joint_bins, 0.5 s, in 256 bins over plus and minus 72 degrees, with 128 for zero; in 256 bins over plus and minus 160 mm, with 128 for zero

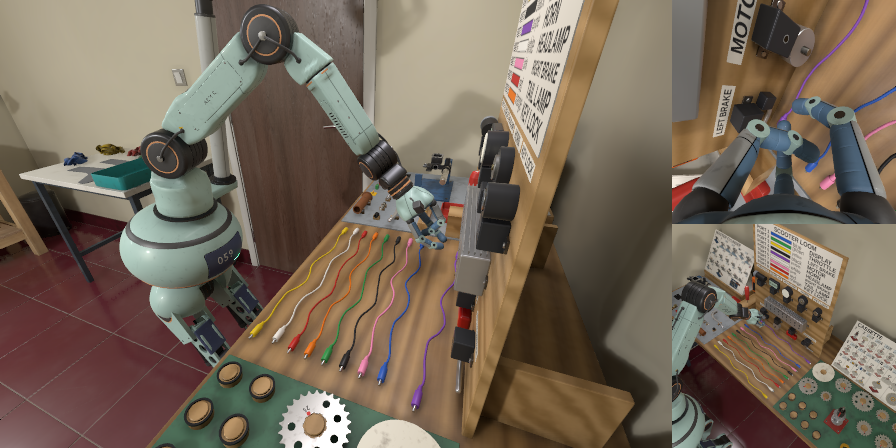R joints -16 37 101 -120 19 -43, 645 126 908, 71 -7 -70, -70 9 -71, 29, tips 0 29 103, 17 9 147, -16 10 147. Torso joints 268. Base. Camera 658 -554 1305, -35 80 -48, 92 38 -4

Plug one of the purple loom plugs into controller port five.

131 143 114 112 128 139 51 128 128 128 128 128 128 128 128 128 128 128 128 128
